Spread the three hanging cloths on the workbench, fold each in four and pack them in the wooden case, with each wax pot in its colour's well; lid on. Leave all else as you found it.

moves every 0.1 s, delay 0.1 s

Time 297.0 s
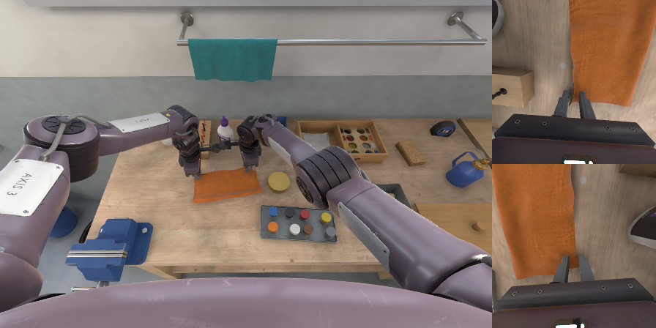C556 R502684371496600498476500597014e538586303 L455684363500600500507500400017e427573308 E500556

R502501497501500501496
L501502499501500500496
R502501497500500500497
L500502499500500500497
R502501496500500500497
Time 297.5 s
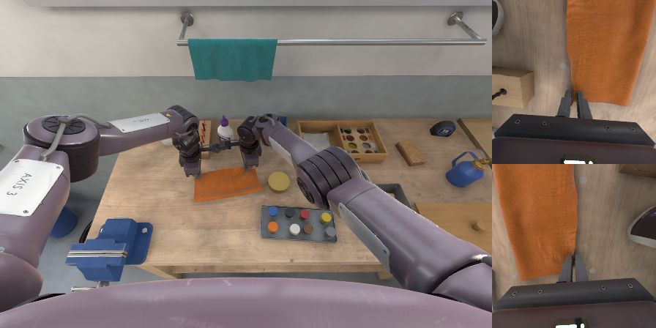C556 R502684371495600499476500597005e538586303 L456684363500600500507500400008e427573308 E500556

L501503498500500500497
R502501496
hold
hold
R502501496500500500505e502504498 L501503497
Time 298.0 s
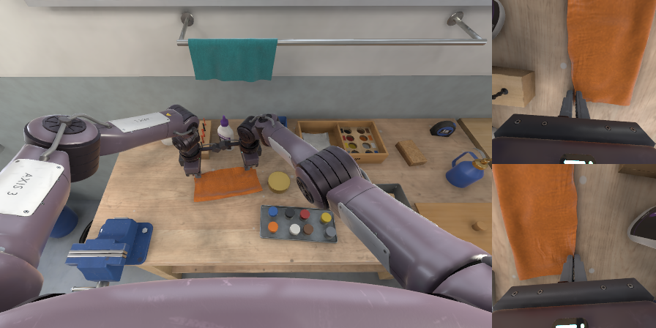C556 R502684371495600499476500597002e538586303 L456684363500600500507500400006e427573308 E500556

R502501495e504508496 L501503496
R503501494e505509496 L501503495
R503501493e505509496
R503501493e504509495 L500503494
R502501493e503508495
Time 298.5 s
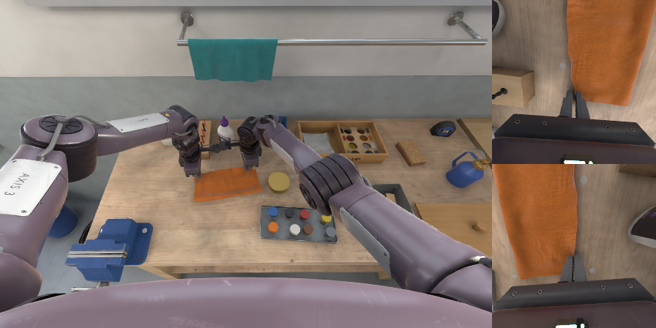C556 R502684370495600499476500597002e541591300 L456684362500600500507500400005e426572308 E500556

R502501493e502506496 L501504494
R503501493e502505497 L501504493
R503501493e502503498 L500504493
R502501494e500501499 L500504494
hold
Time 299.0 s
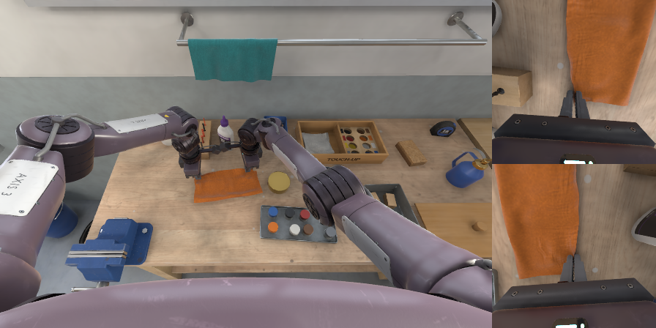C556 R503684369495600499476500597002e542595297 L456684361500600500507500400005e425572307 E500556

hold
hold
R501501496500500500504 L500504496500500500504
hold
Re497491507
Re496484511
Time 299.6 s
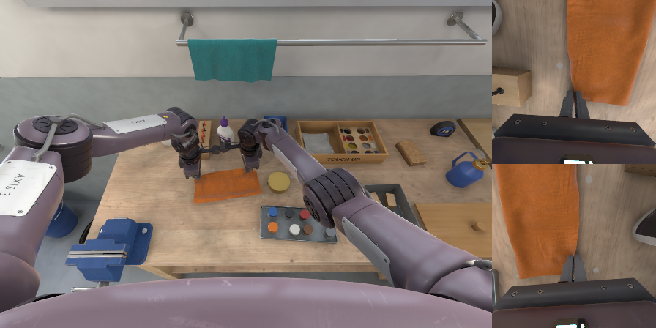C556 R503685369495600499476499597002e542594298 L456684361500600501507501400005e424572307 E500556

Re494481511
Re491480510 L500504496
Re489480509
Re488480508
R502499496500500499500 L500501496
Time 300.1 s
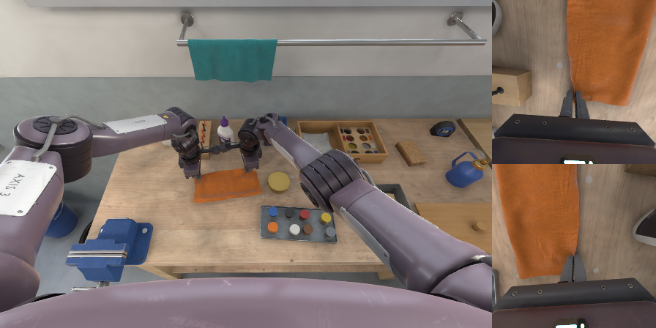C556 R503685369495600499476500597002e538584303 L456684361500600501507501400005e424572308 E500556

R504494495501500496500 L501497497
R506488494502501496500 L503491495499499500504
R507481492501502498500 L504484492500498500504
R509479487499503500500 L503480489500498500500
R509479484 L503480487500498500500
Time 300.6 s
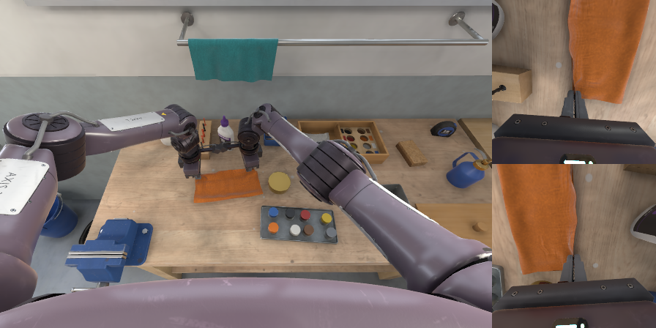C556 R504679367500600501478499597002e544585303 L457680358500600500509500400002e420569306 E500556

R508480484500502500500 L503480485500498500500
R505481484500502500500 L502482485500498500500e490489499
R503482484e513502500 L502483485
R503483484499501500500 L502484484500499501500
R501483489501501500500e511493504 L502486485500499500500
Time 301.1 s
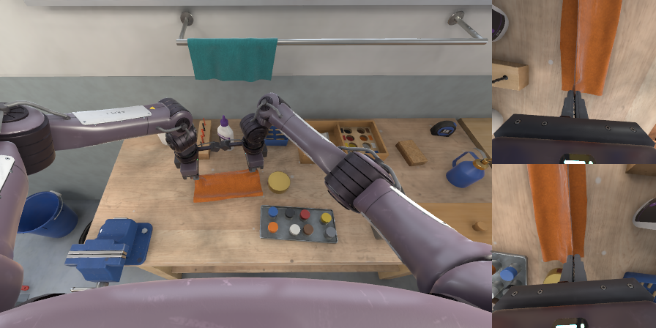C556 R507670359500600501481499598002e556591302 L458670351500600500512500401002e412563304 E500556

R500488490501501501500e514479513 L502491487499499500500
R504494488499501500500e515473515 L502493490499499500500
R507496487e511483509 L502494491500499500500
R505495487499501500500e509493503 L502494488
R504493483e510496501 L502493483
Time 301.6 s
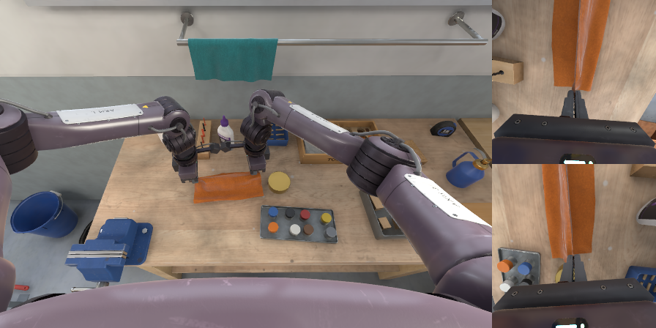C556 R509665353500600500483500599002e564582306 L459665344500600500514500401002e408561302 E500556

R504493480e513496500 L502493479500499500500
R504493478500501500500e513494501 L503493477
R504494480e511493501 L503494480
R503496485e507494501 L502496486500499501500
R502499494e501494503 L501499495
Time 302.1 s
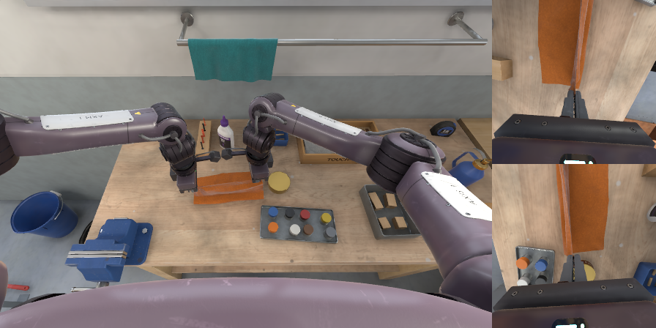C556 R510662344500600501484499599002e572580307 L460662335500600500515500401002e403560300 E500556

R500503507e492491506 L499503507
R499505517e485488508 L497505517
R498507520500501500500e483488507 L497507519
R499508519e482491506 L497509518
R499510516 L497511517
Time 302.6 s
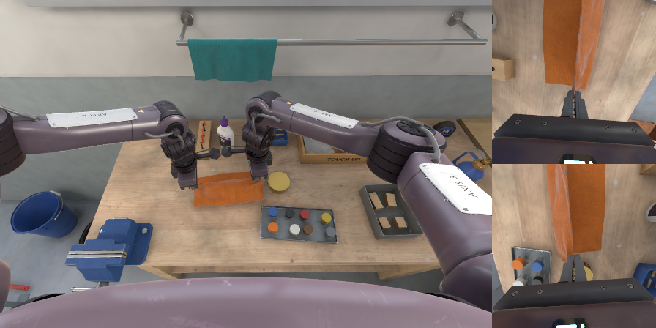C556 R509664350500600500485500599002e566574309 L459665342500600500515500401002e407561302 E500556

R499512514 L498512515
R500515513 L498514513500500500500
R500516512 L499516512
R499517511 L498518511
R500519509 L498518510
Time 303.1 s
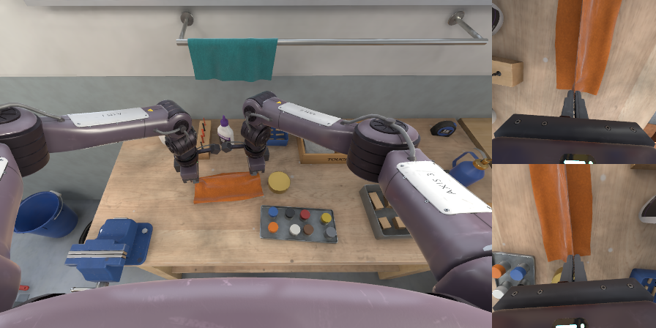C556 R508673359500600500485500599002e555576309 L457674351500600500515500401002e414566305 E500556

R500520507 L499519508
R500518505 L499518506
R501514503 L500514504
R501508501 L500508501
L500503499
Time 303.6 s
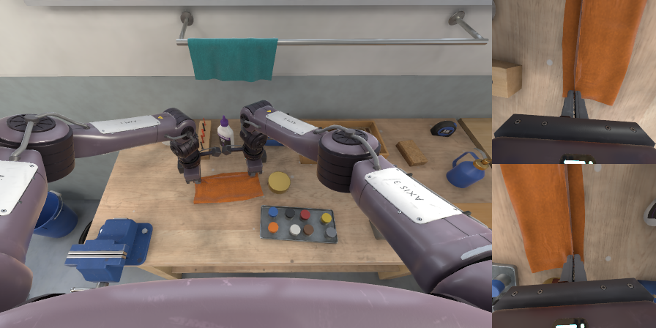C556 R507682363500600500485500599002e542580306 L457682355500600500515500401002e419571305 E500556

hold
hold
R503498497500500500522 L501500499500501500522
R503498497501501500500
L500500499
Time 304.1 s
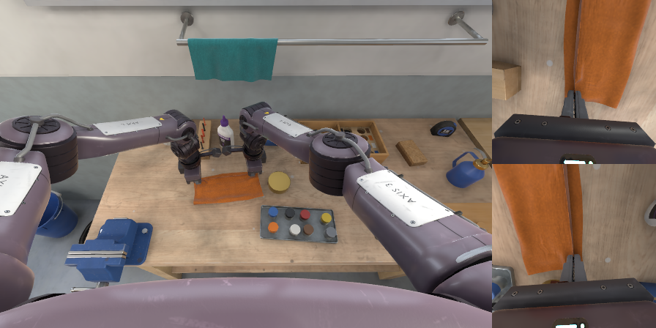C556 R507683363500600500485500599002e542580306 L457683355500600500515500401002e419571306 E500556

R502499498 L500500500501500500500
R501499500502500500500 L501500502502500500500
R501499502503500501500 L499499505502500501500
R503499505504500501500 L499499507502500501500
R503498506504500501500 L500499508503500500500
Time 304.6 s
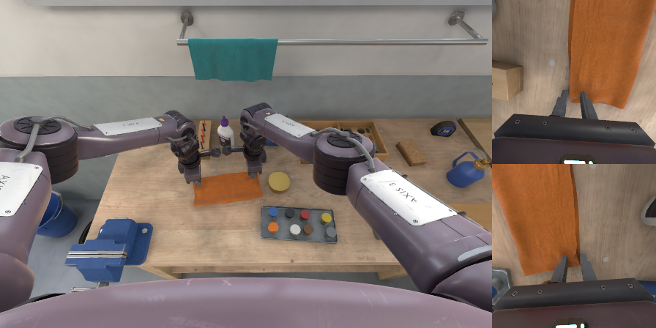C556 R508683366499600505486495599024e545580306 L456683357499600502515503401024e420571306 E500556

R503498506504500501500 L500499507503500500500
R502498506504500501500 L499498507503500501500
R502499505504500500500 L499498507
R502498505504500500500 L499499507502500500500
R502498504503500501500 L499499506503500500500
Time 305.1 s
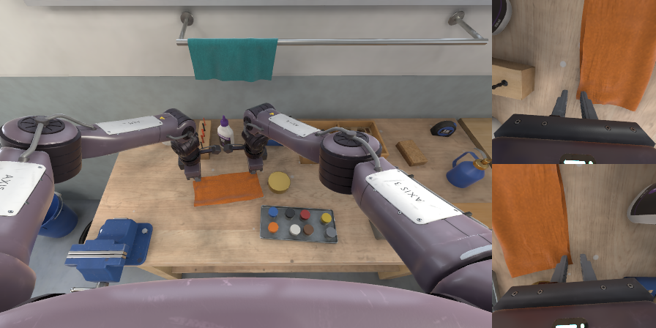C556 R508683370499599511486489598024e547580307 L455683362499600506514507401024e421571306 E500556

R502497502503500501500 L499498504
R502497500
L501498499
hold
R501499497
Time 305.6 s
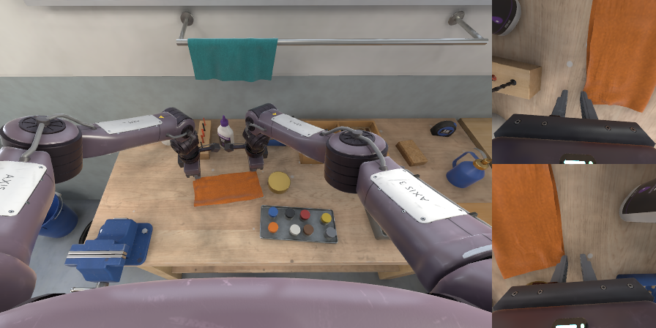C556 R508682372498599514486485598024e549580307 L455683364499600509514509401024e421571306 E500556

R501497497500500500514 L500497499500500500513
R502489497 L500491499500499500500
R503481497 L501484499499497500500
R505476495 L501484497499492500500
R507474494 L501488496499487499500
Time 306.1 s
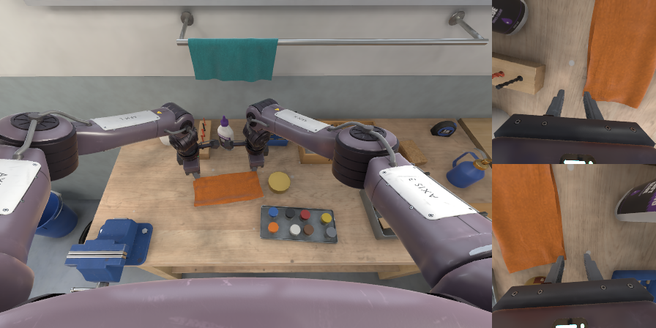C556 R509676371498599514486485598038e555577309 L455678363499600508521508402037e419569306 E500556

R511476493501500500500 L501492494499483499500e502499501
R513479491502500500500 L502494493499482499500
R515482489 L502495491499482499500
R516484488501500500500 L502496488499482499500
R517485488502500500500 L502496488500483499500
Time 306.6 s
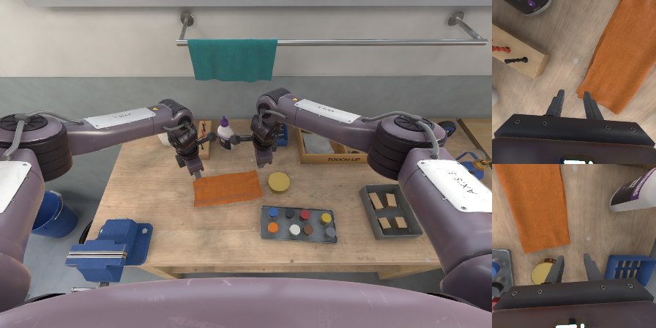C556 R515665367498599517486483598038e571573309 L456675360499600505552505415037e416570305 E500556

R519487487 L501497488500483499500
R520489486501500501500 L502498488499482499500
R519491486501500501500 L502498488499482499500
R518492487502500500500 L503499488500483499500
R517492488 L501499489500483499500
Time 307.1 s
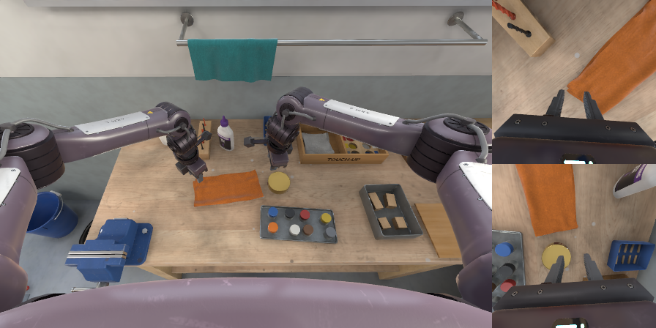C556 R526659360497598520486479597038e586571305 L456675354499600504577504437037e412572302 E500556

R517492488501500500500 L501499490499482499500
R517492489 L502500489499482498500
R516492489501500500500 L502500489500482498500e496503497
R516493489 L501500489500482498500e495503496
R516493488501500500500 L501501489500483498500e496504496
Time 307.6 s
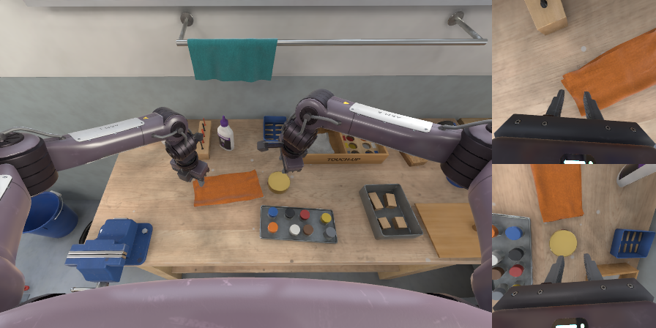C556 R535655355497597522486478596038e597569300 L457674349501600503594500467037e408574299 E500556

R517494488 L501502489500483499500
R518495488501500501500 L501502490500482499500
R519495487501500501500 L502503491500482498500
R520496486501500500500 L501503492500483498500
R521497485501500500500 L500504494500483498500
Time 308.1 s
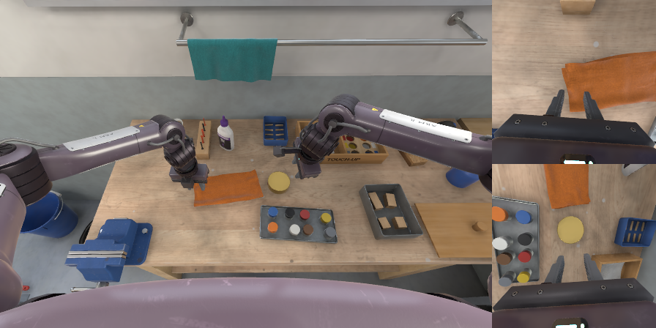C556 R545653348496597524486476596038e608567292 L458676344502600504600498500037e405577296 E500556

R525498483501500500500 L500509496500486499500
R527498482501500500500 L501514497500490499500
R525499483 L501517498500494499500
R519499486 L500517499
R510500492 L499511499
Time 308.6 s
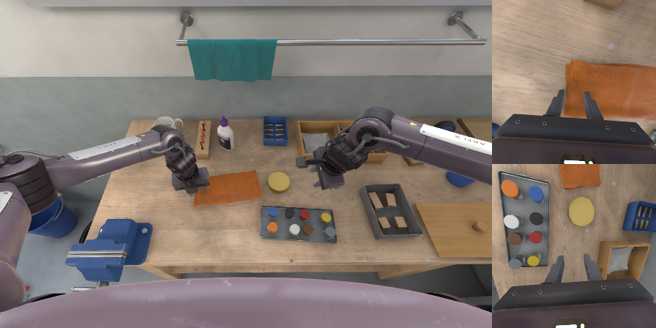C556 R558652340496597525486474596038e618565281 L458684343503600504598496517037e406582295 E500556

hold
hold
hold
hold
hold
R499499500
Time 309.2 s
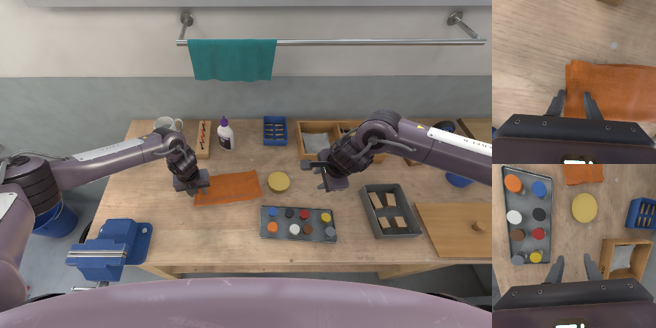C556 R558652340496597525486474596038e619565280 L458685344503600504598496517037e407582295 E500556

R498500501
hold
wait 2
L499502500501500500495
hold
hold
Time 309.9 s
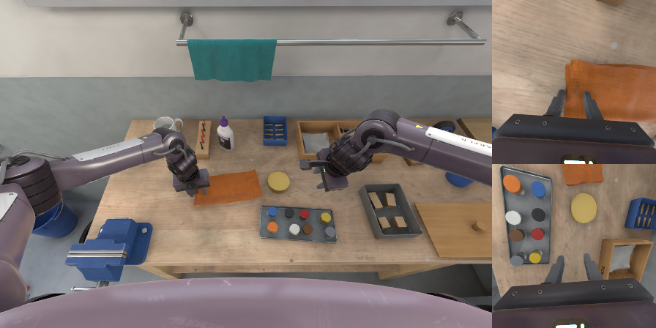C556 R558653340496597525486474596038e618565281 L458685344503600504598497517037e407582295 E500556

L501502500501501499495
L501502499500501499495
L501502499500500499495
L500502499501500500495
hold
